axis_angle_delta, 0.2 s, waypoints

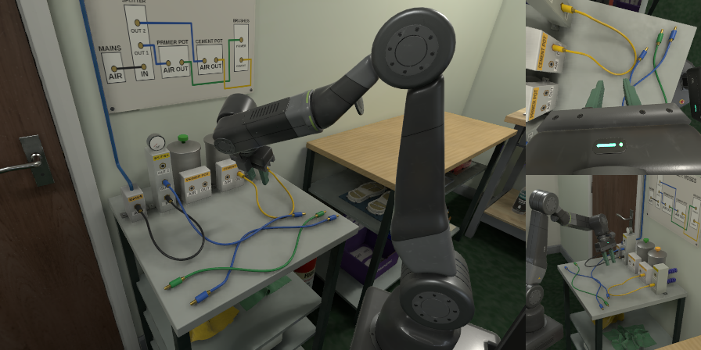R 516 -133 984, -4 -42 -91, -99 11 -1, 34. Camera 178 518 1398, 39 -78 -48, -88 -46 4

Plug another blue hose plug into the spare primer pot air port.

position: -2.9 -1.9 -0.4; rotation: -0.02 0.03 -1.00 9.5
